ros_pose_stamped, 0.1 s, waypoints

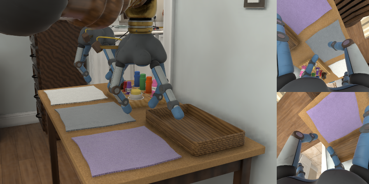R 473 -299 166, -1 0 -100, 98 18 -1, 54, tips 0 -37 179, 146 0 157, 0 37 179, -144 0 160. L 466 31 173, 0 0 -100, -98 -18 0, 55, tips 0 37 179, 145 0 158, 0 -37 179, -146 0 157. Base. Camera 162 -975 408, 40 88 -27, 91 -41 0
right_pose: {position: {x: 0.4735, y: -0.2990, z: 0.1663}, orientation: {x: -0.639, y: -0.769, z: 0.001, w: 0.003}}
right_gripper: {position: 0.0544}
right_thumb: {thumb_x: 0.0000, thumb_y: -0.0371, thumb_z: 0.1788}
right_index: {index_x: 0.1459, index_y: -0.0003, index_z: 0.1574}
right_middle: {middle_x: 0.0001, middle_y: 0.0369, middle_z: 0.1786}
right_ring: {ring_x: -0.1437, ring_y: 0.0003, ring_z: 0.1596}
left_pose: {position: {x: 0.4665, y: 0.0305, z: 0.1726}, orientation: {x: 0.768, y: -0.641, z: -0.002, w: 0.001}}
left_gripper: {position: 0.0547}
left_thumb: {thumb_x: 0.0000, thumb_y: 0.0373, thumb_z: 0.1789}
left_index: {index_x: 0.1452, index_y: -0.0001, index_z: 0.1583}
left_middle: {middle_x: 0.0002, middle_y: -0.0370, middle_z: 0.1787}
left_ring: {ring_x: -0.1464, ring_y: 0.0000, ring_z: 0.1570}
base: {forward: 0.0000, left: 0.0000, turn_left: 0.000}

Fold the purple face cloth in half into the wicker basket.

right_pose: {position: {x: 0.4693, y: -0.3013, z: 0.1509}, orientation: {x: -0.639, y: -0.769, z: 0.001, w: 0.003}}
right_gripper: {position: 0.0537}
right_thumb: {thumb_x: 0.0000, thumb_y: -0.0373, thumb_z: 0.1779}
right_index: {index_x: 0.1460, index_y: -0.0003, index_z: 0.1573}
right_middle: {middle_x: 0.0001, middle_y: 0.0368, middle_z: 0.1787}
right_ring: {ring_x: -0.1466, ring_y: 0.0003, ring_z: 0.1568}
left_pose: {position: {x: 0.4680, y: 0.0071, z: 0.1618}, orientation: {x: 0.768, y: -0.641, z: 0.004, w: 0.006}}
left_gripper: {position: 0.0550}
left_thumb: {thumb_x: 0.0000, thumb_y: 0.0374, thumb_z: 0.1789}
left_index: {index_x: 0.1461, index_y: -0.0002, index_z: 0.1578}
left_middle: {middle_x: 0.0002, middle_y: -0.0375, middle_z: 0.1788}
left_ring: {ring_x: -0.1471, ring_y: 0.0000, ring_z: 0.1567}
base: {forward: 0.0000, left: -0.0004, turn_left: 0.000}
